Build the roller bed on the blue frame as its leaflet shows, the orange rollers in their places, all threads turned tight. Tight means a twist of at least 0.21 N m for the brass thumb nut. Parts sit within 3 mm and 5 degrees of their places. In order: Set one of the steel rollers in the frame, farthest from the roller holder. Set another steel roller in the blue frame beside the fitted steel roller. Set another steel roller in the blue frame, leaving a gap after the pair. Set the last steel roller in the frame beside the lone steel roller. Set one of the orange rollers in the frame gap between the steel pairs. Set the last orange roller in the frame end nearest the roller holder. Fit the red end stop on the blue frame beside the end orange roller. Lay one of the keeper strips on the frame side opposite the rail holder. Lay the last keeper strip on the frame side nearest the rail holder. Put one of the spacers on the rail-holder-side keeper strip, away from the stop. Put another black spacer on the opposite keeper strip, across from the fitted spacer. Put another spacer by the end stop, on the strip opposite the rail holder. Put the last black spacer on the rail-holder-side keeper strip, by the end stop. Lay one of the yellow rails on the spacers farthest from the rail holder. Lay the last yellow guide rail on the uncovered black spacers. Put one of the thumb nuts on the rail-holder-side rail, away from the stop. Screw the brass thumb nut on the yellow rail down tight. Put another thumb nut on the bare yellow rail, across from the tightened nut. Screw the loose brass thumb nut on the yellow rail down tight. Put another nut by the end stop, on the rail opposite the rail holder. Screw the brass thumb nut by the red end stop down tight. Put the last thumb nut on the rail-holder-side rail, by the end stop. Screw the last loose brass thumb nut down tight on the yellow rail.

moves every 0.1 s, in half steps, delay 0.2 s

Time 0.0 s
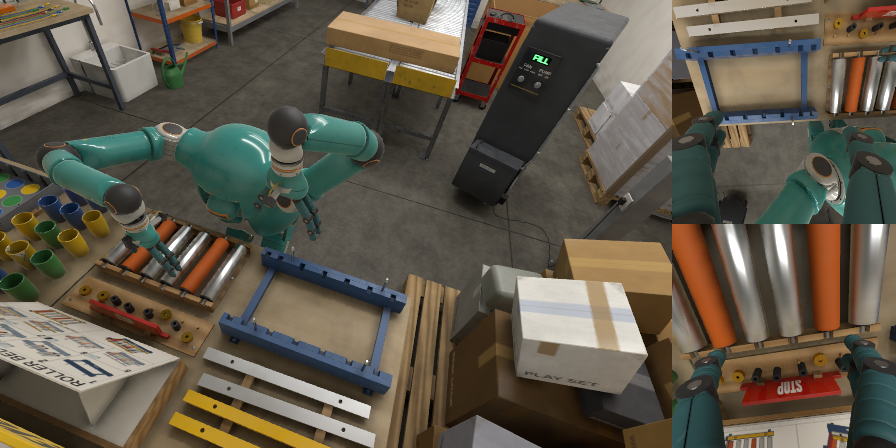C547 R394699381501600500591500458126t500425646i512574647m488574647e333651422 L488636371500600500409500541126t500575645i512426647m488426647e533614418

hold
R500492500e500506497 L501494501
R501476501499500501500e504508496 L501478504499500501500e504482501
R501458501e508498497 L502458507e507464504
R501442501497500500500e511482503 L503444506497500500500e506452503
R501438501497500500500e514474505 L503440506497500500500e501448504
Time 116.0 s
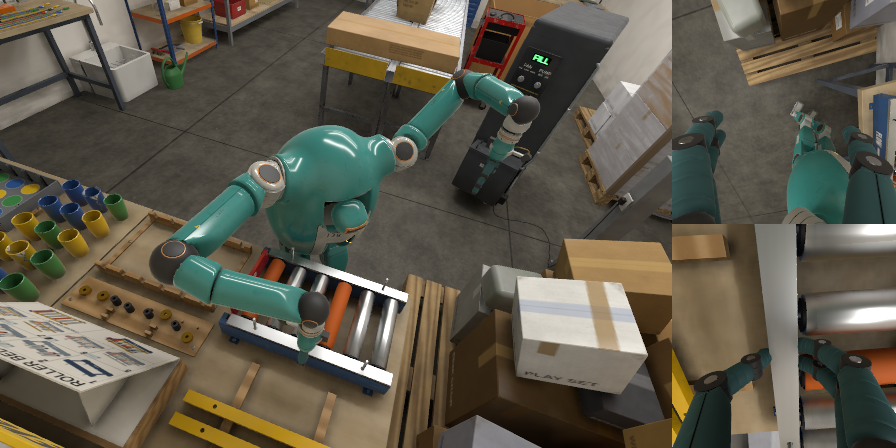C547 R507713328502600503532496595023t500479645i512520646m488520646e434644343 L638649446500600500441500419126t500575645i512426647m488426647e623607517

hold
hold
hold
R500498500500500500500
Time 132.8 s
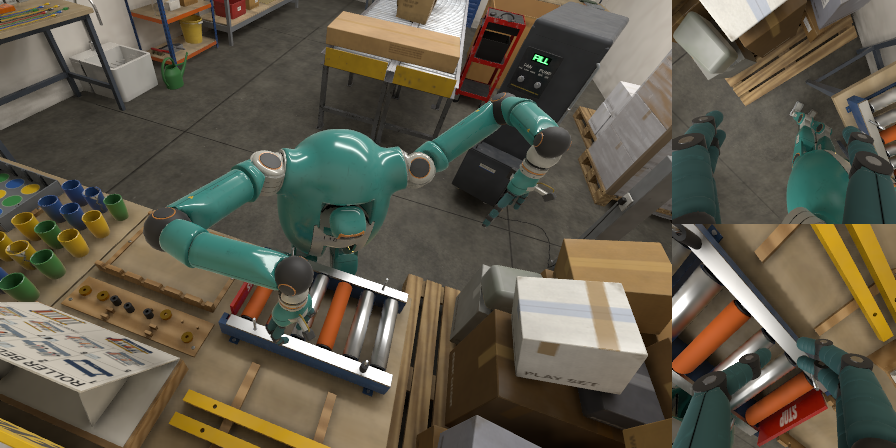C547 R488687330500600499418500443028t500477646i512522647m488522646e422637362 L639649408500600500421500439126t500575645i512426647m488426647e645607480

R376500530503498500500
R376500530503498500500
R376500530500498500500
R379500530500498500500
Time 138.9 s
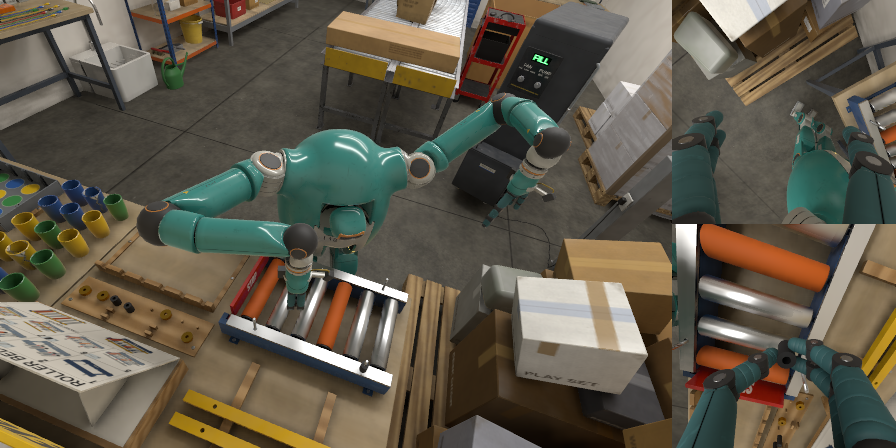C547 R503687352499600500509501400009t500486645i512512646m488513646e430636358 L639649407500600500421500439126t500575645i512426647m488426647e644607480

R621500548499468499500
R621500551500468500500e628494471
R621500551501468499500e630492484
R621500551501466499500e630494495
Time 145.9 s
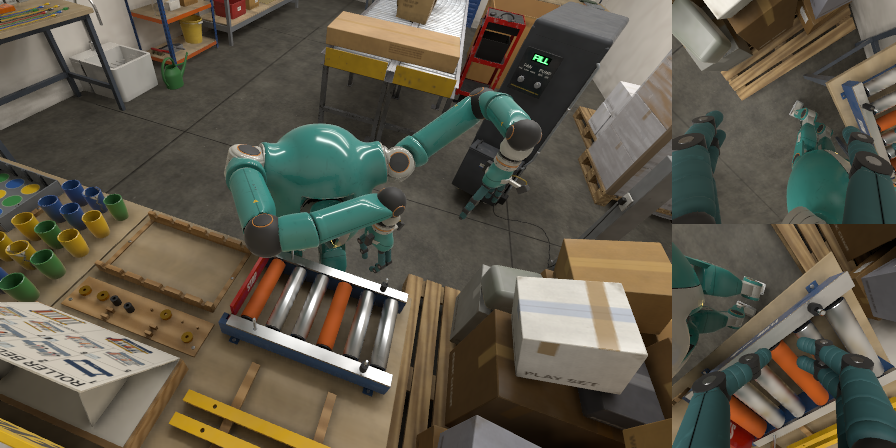C547 R544685384500600500560500420027t500477645i512522647m488522646e472635360 L620650415500600500421500438126t500575645i512426647m488426647e622607488

B479463501
B479465500
B480467500
B482470501
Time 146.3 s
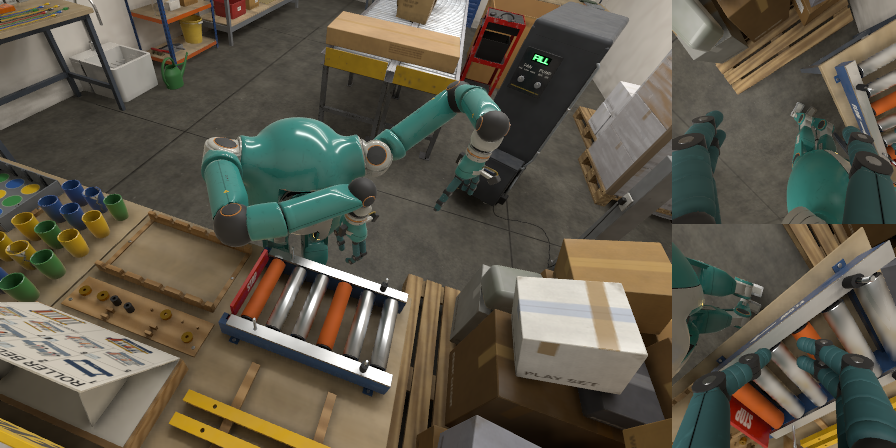C547 R526685390500600500560500420027t500477645i512522647m488522646e455635366 L602649421500600500421500438126t500575645i512426647m488426647e605607494

B484473501
B487477500
B490481500
B492486500
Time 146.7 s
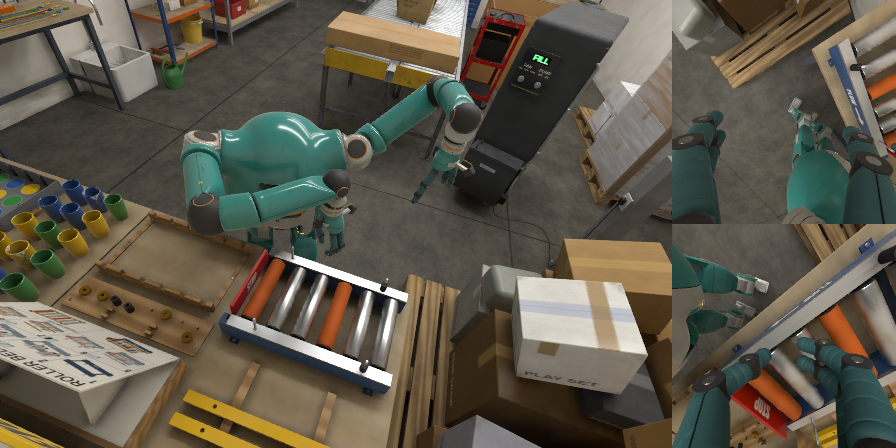C547 R512685395500600500560500420027t500477645i512522647m488522646e443635370 L588649426500600500421500438126t500575645i512426647m488426647e592607499

B495492500
hold
hold
hold
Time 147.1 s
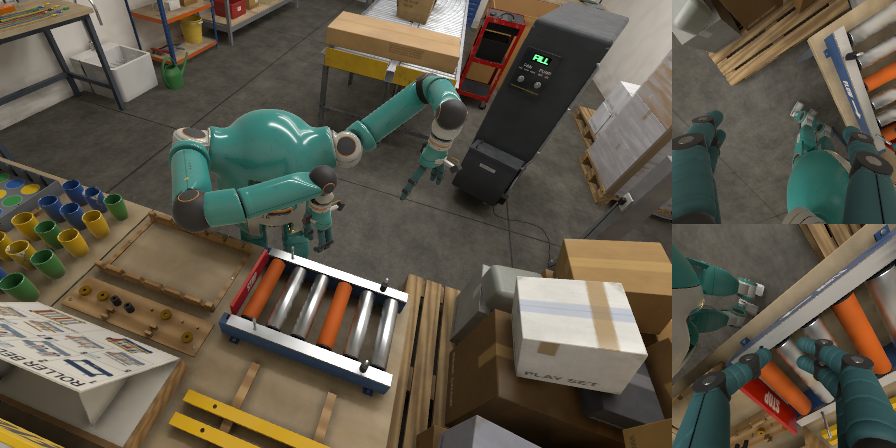C547 R506685397500600500560500420027t500477645i512522647m488522646e438635372 L582649428500600500421500438126t500575645i512426647m488426647e588607501

hold
hold
hold
hold
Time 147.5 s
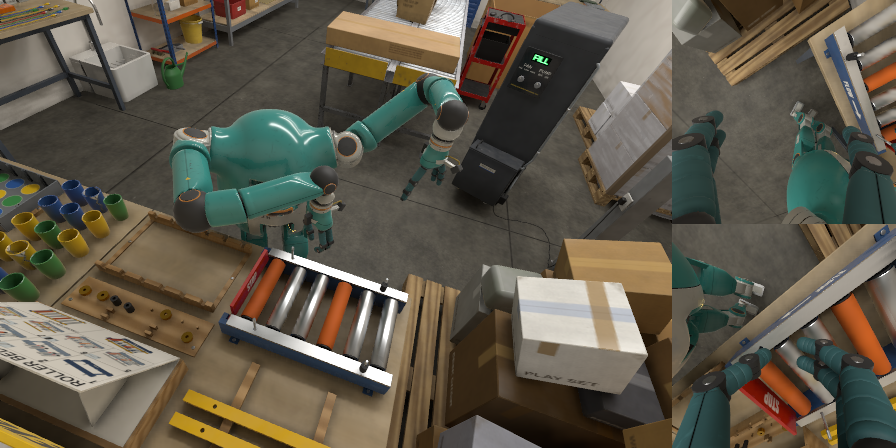C547 R507685397500600500560500420027t500477645i512522647m488522646e438635371 L583649427500600500421500438126t500575645i512426647m488426647e588607500

R477500489500508500500
R449500478500518500500
R417500464500528500500
R398500456500536500500
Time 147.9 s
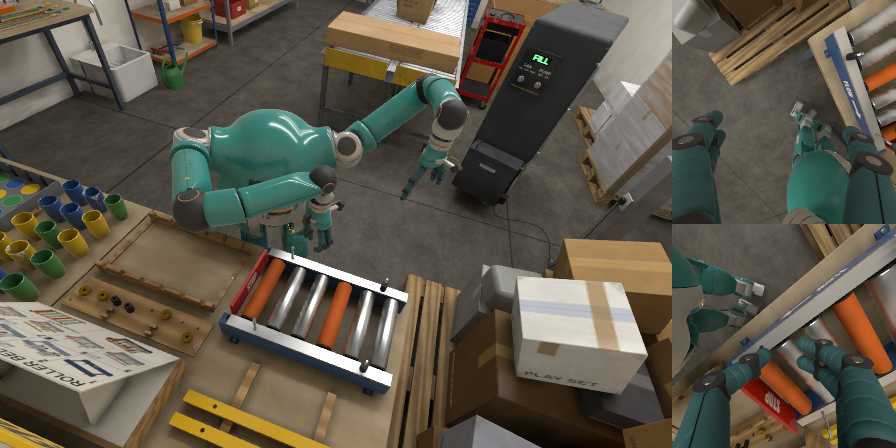C547 R504685395500600500557500418027t500477645i512522647m488522646e433635370 L583650428500600500421500438126t500575645i512426647m488426647e588607500

R386500451500540500500
R385502449500540500500
R383502451501540501500
R383500451501542501500
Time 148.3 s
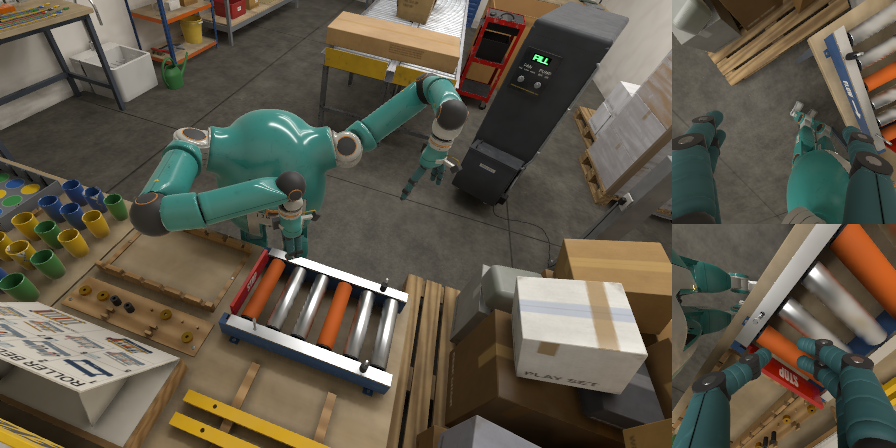C547 R482685386501600500533499406027t500477645i512522647m488522646e407636367 L583649427500600500421500438126t500575645i512426647m488426647e588607500

R383500454500542500500e373496533
R382500455500542500500e375494546
R381502459501542501500e382494556
R381500462501542501500
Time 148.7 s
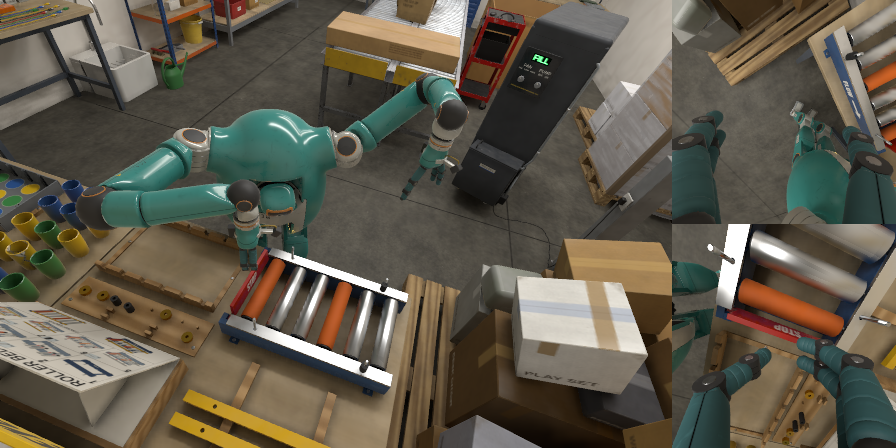C547 R457686376501600500503500400027t500477645i512522647m488522646e380636373 L583649427500600500421500438126t500575645i512426647m488426647e588607500

R379502466500540500500
R378502468500540500500
R377502472500540500500
R378502476500540500500
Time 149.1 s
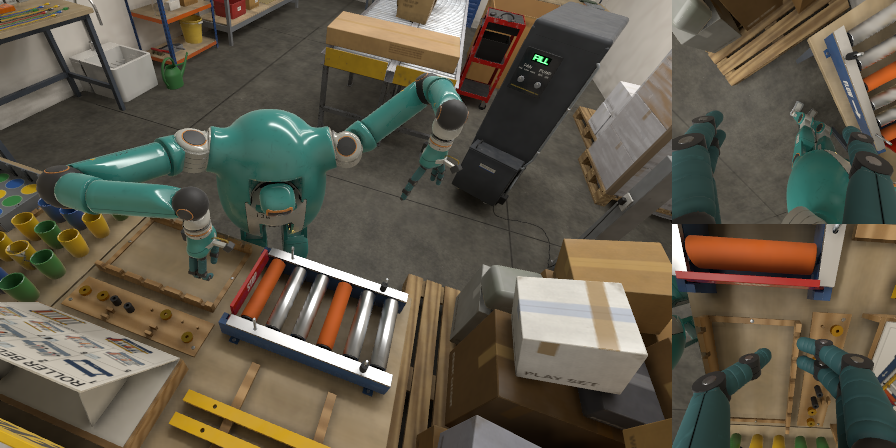C547 R431686368501600500472500404027t500477645i512522647m488522646e357635389 L583649427500600500421500438126t500575645i512426647m488426647e588607500

R377500478499540501500
R375502479500542503500
R377510481501546501500
R384520482500548500500
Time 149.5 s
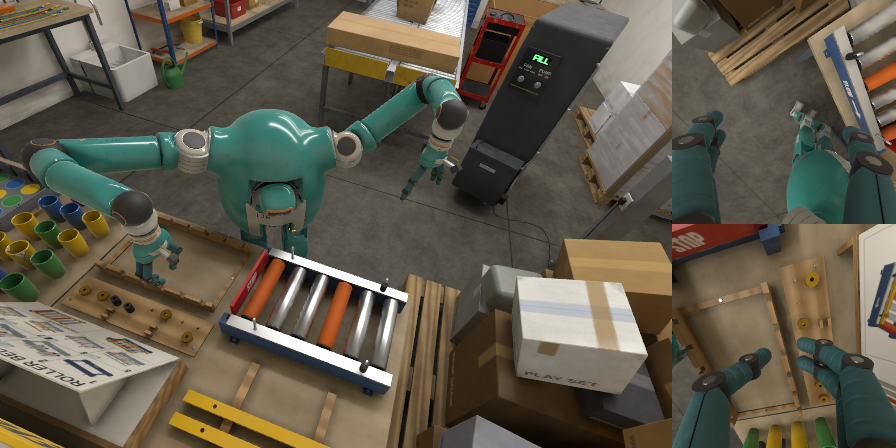C547 R404686362500600500445500416027t500477645i512522647m488522646e343632408 L583649428500600500421500438126t500575645i512426647m488426647e588607500

R406540484500538500500
R431562488499524501500
R459580494499514501500
R480586497500510500500
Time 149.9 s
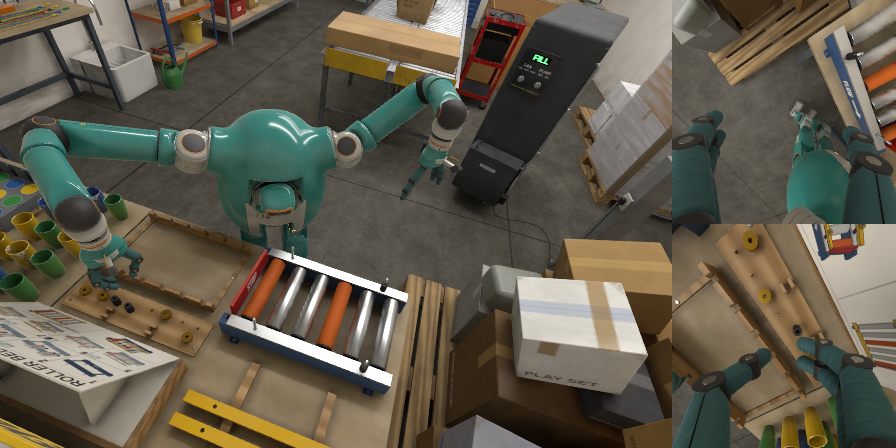C547 R382693359500600501423501437027t500477645i512522647m488522646e338629419 L583649428500600500421500438126t500575645i512426647m488426647e588607500

R493574499500508500500
R499552499499506501500
R501528501
hold
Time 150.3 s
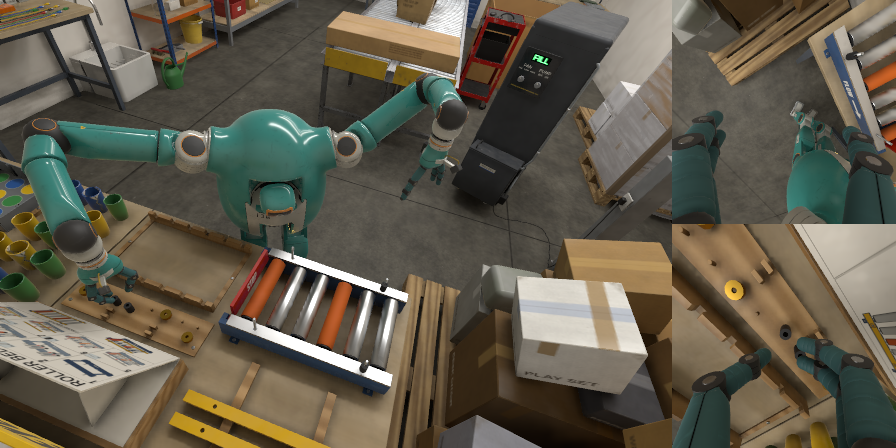C547 R377709358500600500418500443027t500477645i512522647m488522646e338632418 L583649427500600500421500438126t500575645i512426647m488426647e588607500

hold
hold
hold
R501520499500494500500
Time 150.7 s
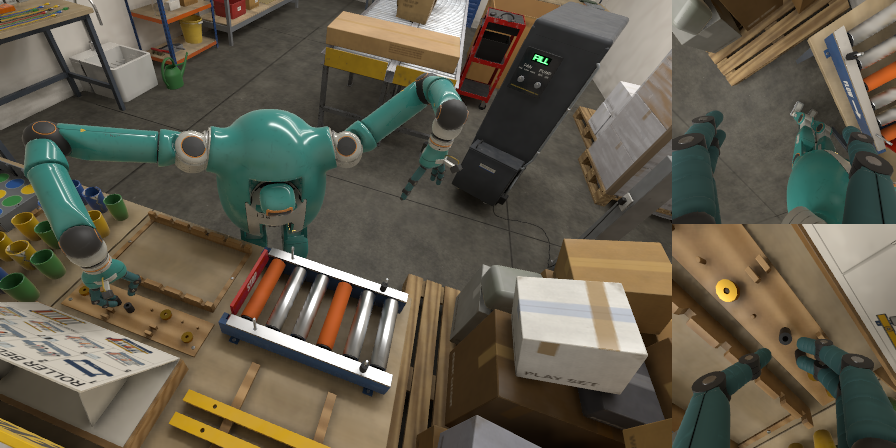C547 R377711358500600500418500443027t500477645i512522647m488522646e338632418 L583649428500600500421500438126t500575645i512426647m488426647e588607500

R503542500500488500500
R501554501500490500500
R500552500500494500500t500503500i500496500m500496500e503512486
R500542500t500504500i500495500e504506487
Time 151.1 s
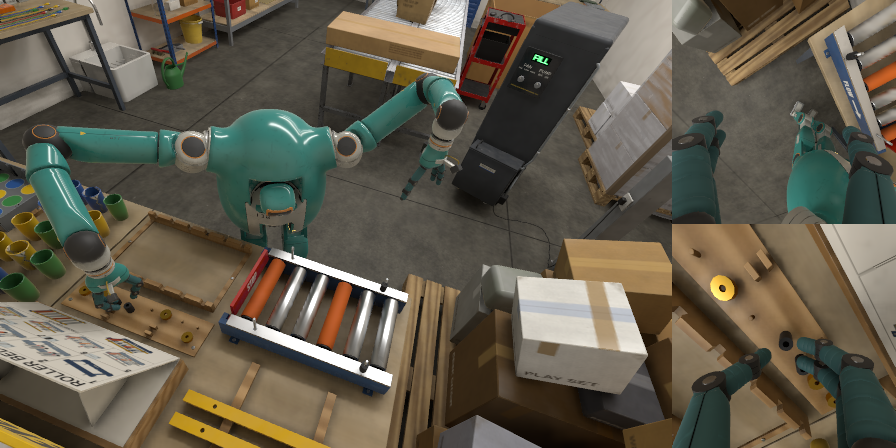C547 R378718358500600500421500438027t500477645i512522647m488522646e338635416 L583649427500600500421500438126t500575645i512426647m488426647e588607500

R501528499m500496500e501504493
R501518501t500504500i500495500m500495500e500510494
Rt500504500i500495500e499504501
Rt500504500i500495500m500495500
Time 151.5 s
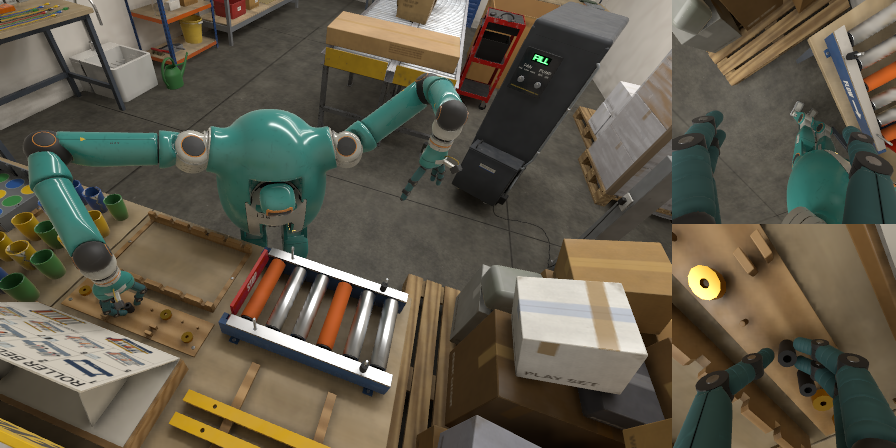C547 R378725358500600500422500437019t500481645i512517647m488517646e339637414 L583649427500600500421500438126t500575645i512426647m488426647e588607500

Rt500504500i500495500m500495500
Rt500504500i500495500m500495500
Rt500499500i500499500m500499500
Rt500503499i500498499m500498499
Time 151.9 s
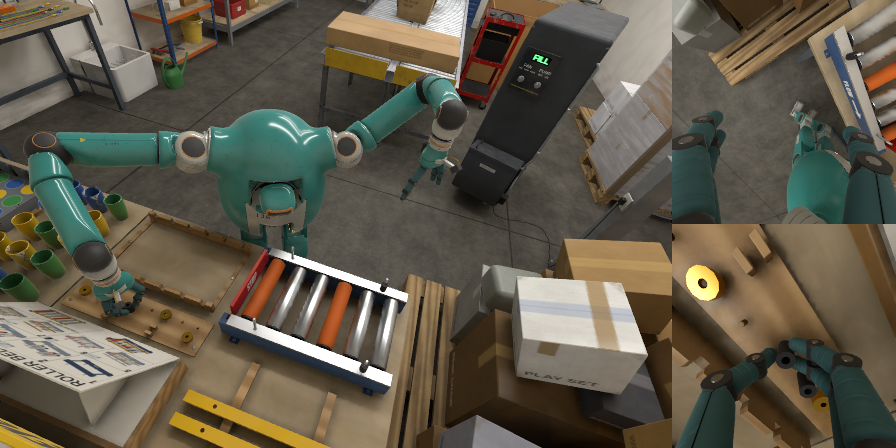C547 R378725358500600500422500437011t500485646i512513647m488513647e339637414 L583649428500600500421500438126t500575645i512426647m488426647e588607501

Rt500506497i500496498m500496498
R500496500t500509496i500494497m500494497
R500472500
R500442500t500508497i500494498m500494498
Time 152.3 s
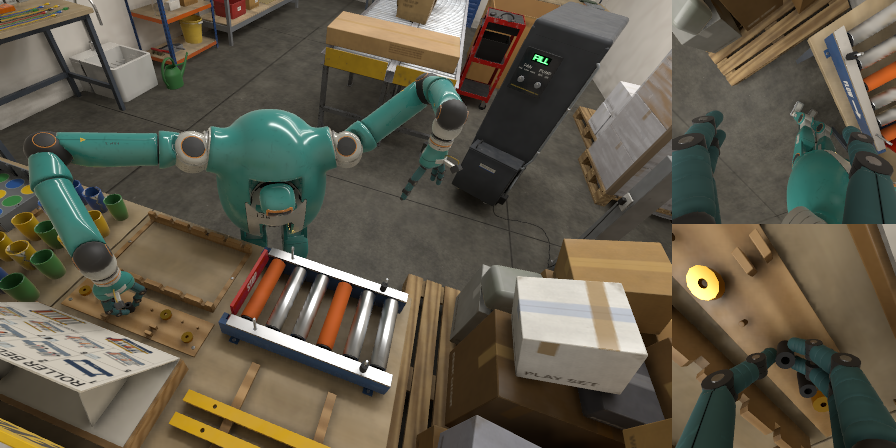C547 R378725358500600500422500437010t500485645i512512647m488512646e339637414 L583649427500600500421500438126t500575645i512426647m488426647e588607500

R503412500
R507396501
R521394504
R538400507501498499500
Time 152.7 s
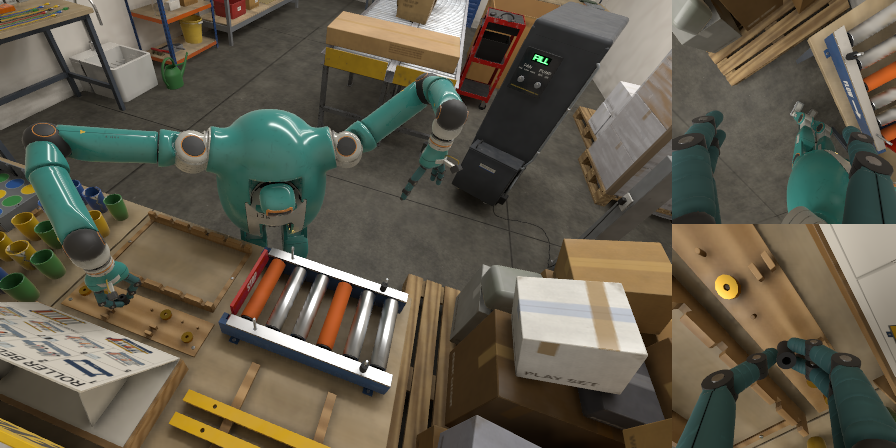C547 R378708358500600500422499437009t500486644i512512647m488512646e338631418 L583649428500600500421500438126t500575645i512426647m488426647e588607500

R565412510501484499500
R591428513500468500500
R613454515501458501500e530512432
R625476518501456501500e541512415
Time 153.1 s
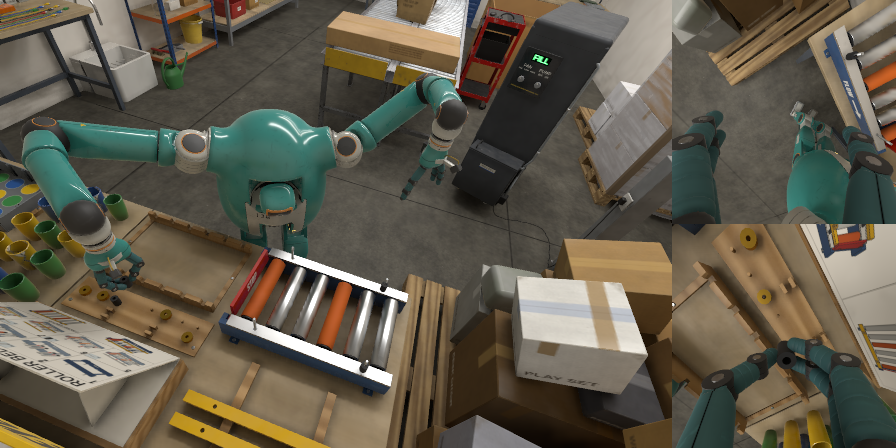C547 R391689360500600499430500429009t500486645i512512647m488512646e340630414 L583649428500600500421500438126t500575645i512426647m488426647e588607500

R632490522500456500500
R632498525500458500500
R631500532500458500500
R629500539500458500500
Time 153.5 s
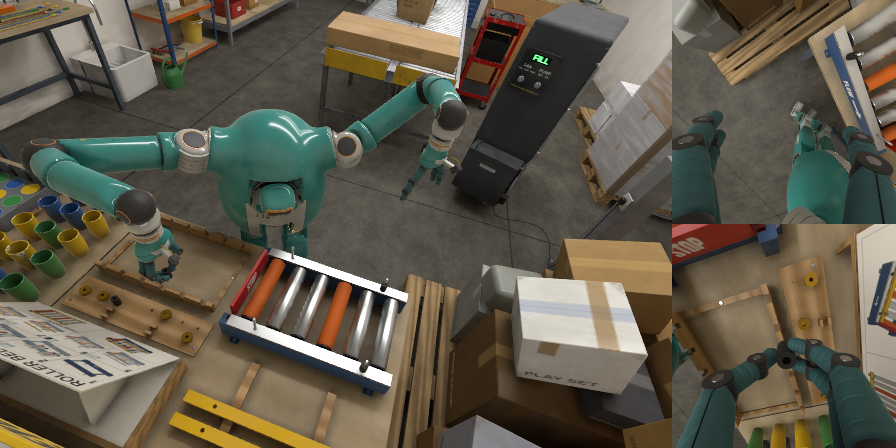C547 R419686365500600500456500410009t500486645i512512647m488512646e352634395 L583649427500600500421500438126t500575645i512426647m488426647e588607500

R627500545501460499500e598506419
R624500550501460499500e606500428
R621500559500460500500e615500436
R618502565500460500500e624502444
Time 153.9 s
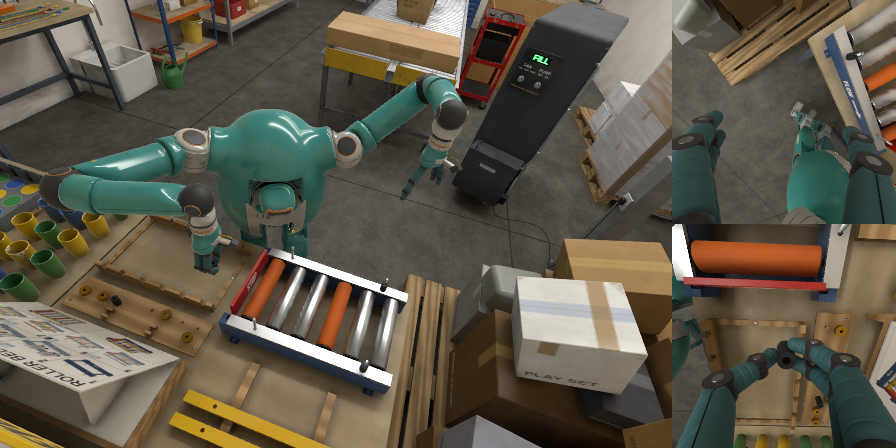C547 R446686375500600500485500401009t500486645i512512647m488512646e373635377 L583649428500600500421500438126t500575645i512426647m488426647e588607501

R616500568500458500500e631496457
R613502570501460499500
R610498570500460497500
R600500566500464500500
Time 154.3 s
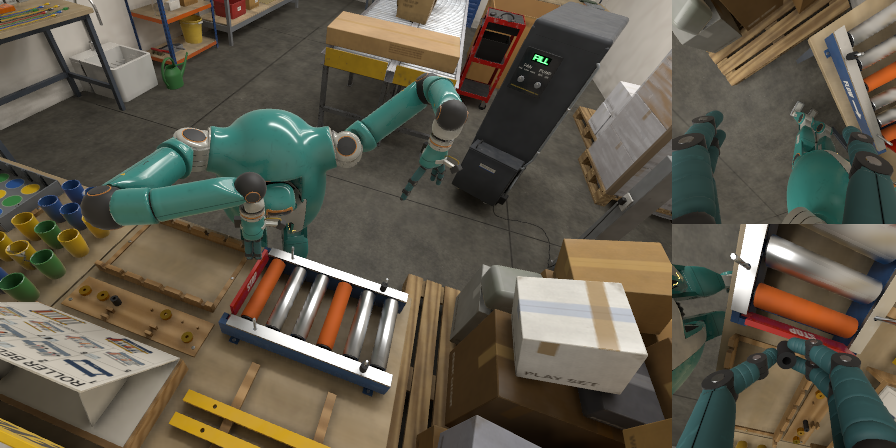C547 R471686389500600500515500401009t500486645i512512647m488512646e401635368 L583649427500600500421500438126t500575645i512426647m488426647e588607500

R576504551500472500500
R547508532501482499500
R520506514
hold
